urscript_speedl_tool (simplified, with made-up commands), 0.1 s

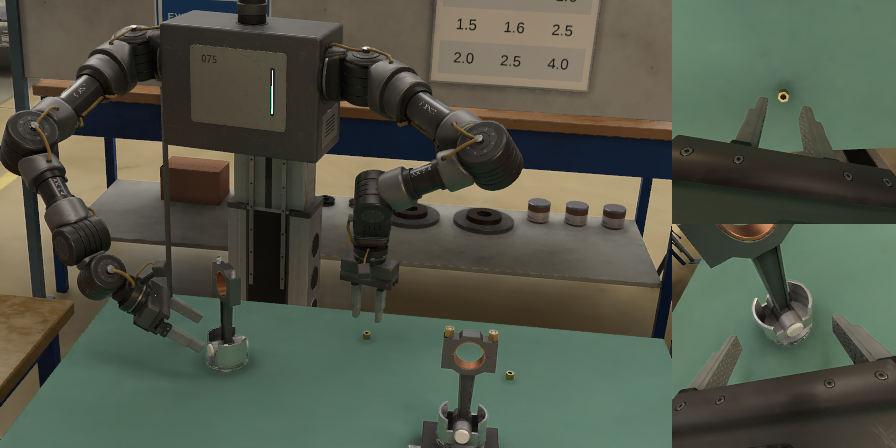R -235 898 1632, 81 57 13, 16 0 -99, 106. L 98 911 1752, 0 100 0, -92 0 40, 38. Camera 969, 1 38 93, 100 -4 0

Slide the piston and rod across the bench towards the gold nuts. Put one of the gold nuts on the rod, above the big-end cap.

right: speedl(in_tool([-0.005, 0.005, 0.158, 0.00, 0.00, 0.00]), a=5)
right: rq_move(9)
left: speedl(in_tool([-0.001, -0.001, 0.119, 0.02, -0.01, 0.22]), a=5)
left: rq_move(167)
